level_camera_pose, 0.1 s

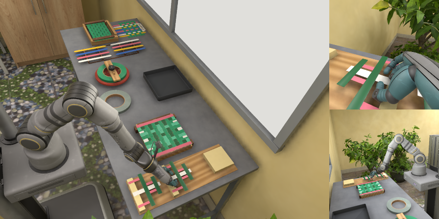R 107 927 476, 61 74 30, 44 0 -90, 11, tips 14 23 90, 14 56 91, 5 36 62. Base. Camera 945, 5 73 68, 100 -7 0
R527732369561574530544500410011t500500500i500500500m500500500 B500500500

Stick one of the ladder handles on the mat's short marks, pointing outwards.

R527732369561574530544500410007t500503501i500497500
